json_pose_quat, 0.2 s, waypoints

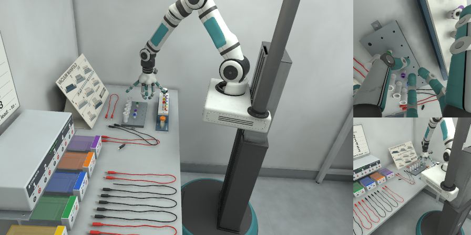R 512 -140 115, -1 0 -100, -39 92 0, 24, tips 0 -20 146, 108 -35 134, 12 16 147, -12 16 146, -112 -37 130. Base. Camera 143 1178 843, 12 -84 -53, -98 -19 9
{"arm": {"position": [0.512, -0.140, 0.115], "rotation": [0.006, 0.198, -0.980, -0.001], "gripper": 0.024, "thumb": [0.000, -0.020, 0.146], "index": [0.108, -0.035, 0.134], "middle": [0.012, 0.016, 0.147], "ring": [-0.012, 0.016, 0.146], "little": [-0.112, -0.037, 0.130]}, "base": [0.000, 0.000, 0.000]}

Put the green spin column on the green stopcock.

{"arm": {"position": [0.551, -0.150, 0.089], "rotation": [0.001, 0.233, -0.973, 0.002], "thumb": [0.000, -0.019, 0.146], "index": [0.112, -0.036, 0.130], "ring": [-0.011, 0.016, 0.146], "little": [-0.113, -0.037, 0.129]}}
